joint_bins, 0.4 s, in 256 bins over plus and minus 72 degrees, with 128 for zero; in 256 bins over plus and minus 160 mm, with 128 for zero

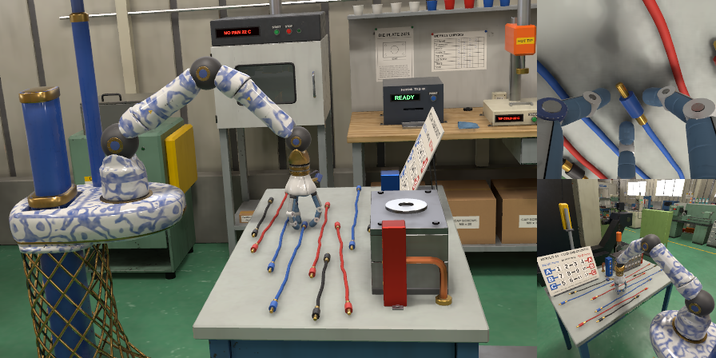R joints 2 50 -6 85 6 46 57, 591 -57 858, -1 0 -100, 38 -92 0, 40, tips 0 -28 147, 24 14 147, -24 14 146. Torso joints 559. Base. Camera 610 -2053 1525, -5 97 -26, 100 4 -6

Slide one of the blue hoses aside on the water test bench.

128 128 128 127 128 128 128 31 128 137 128 120 124 128 135 123 128 128 128 128 128
